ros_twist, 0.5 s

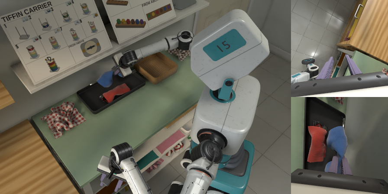R 715 -186 905, 58 -18 -79, 71 -37 60, 11. L 367 432 926, 22 12 -97, 96 15 24, 51. Base. Camera 51 764 1942, 29 -61 -74, -90 -43 0

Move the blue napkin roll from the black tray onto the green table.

right_twist: {linear: {x: -0.078, y: 0.029, z: 0.019}, angular: {x: 0.03, y: 0.07, z: 0.00}}
right_gripper: {position: 0.008}
left_twist: {linear: {x: 0.000, y: 0.000, z: 0.000}, angular: {x: 0.00, y: 0.00, z: 0.00}}
left_gripper: {position: 0.051}
cmd_vel: {linear: {x: 0.000, y: 0.000}, angular: {z: 0.000}}
